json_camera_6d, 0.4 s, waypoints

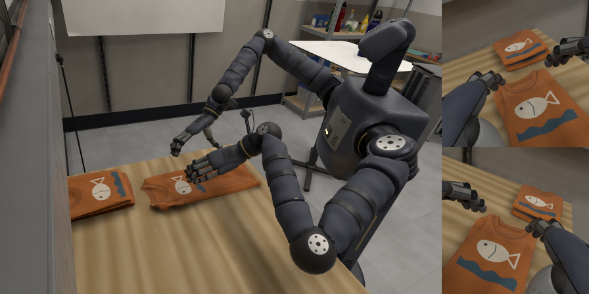R -73 25 931, 3 98 21, -86 13 -49, 96, tips 15 -36 106, 21 130 107, 4 130 108, -13 130 105, -30 125 84. L -29 75 861, -32 57 76, 89 -10 45, 96, tips 15 36 106, 21 -130 107, 4 -130 108, -13 -130 104, -31 -125 84. Base. Camera 637, 11 -83 -55
{"right": {"position": [-0.073, 0.025, 0.931], "rotation": [0.503, 0.169, -0.848, -0.864, 0.132, -0.486], "gripper": 0.096, "thumb": [0.015, -0.036, 0.106], "index": [0.021, 0.130, 0.107], "middle": [0.004, 0.130, 0.108], "ring": [-0.013, 0.130, 0.105], "little": [-0.030, 0.125, 0.084]}, "left": {"position": [-0.029, 0.075, 0.861], "rotation": [-0.330, -0.819, 0.470, 0.888, -0.100, 0.448], "gripper": 0.096, "thumb": [0.015, 0.036, 0.106], "index": [0.021, -0.130, 0.107], "middle": [0.004, -0.130, 0.108], "ring": [-0.013, -0.130, 0.104], "little": [-0.031, -0.125, 0.084]}, "base": [0.000, 0.000, 0.000]}

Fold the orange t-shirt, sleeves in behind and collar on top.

{"right": {"position": [-0.074, 0.041, 0.939], "rotation": [0.503, 0.169, -0.848, -0.864, 0.133, -0.486], "gripper": 0.096, "thumb": [0.014, -0.036, 0.106], "index": [0.021, 0.130, 0.107], "middle": [0.004, 0.130, 0.108], "ring": [-0.013, 0.130, 0.105], "little": [-0.030, 0.125, 0.083]}, "left": {"position": [-0.031, 0.090, 0.871], "rotation": [-0.331, -0.817, 0.472, 0.887, -0.099, 0.451], "gripper": 0.096, "thumb": [0.015, 0.036, 0.107], "index": [0.021, -0.130, 0.107], "middle": [0.004, -0.130, 0.108], "ring": [-0.013, -0.130, 0.104], "little": [-0.030, -0.125, 0.083]}, "base": [0.000, 0.000, 0.000]}
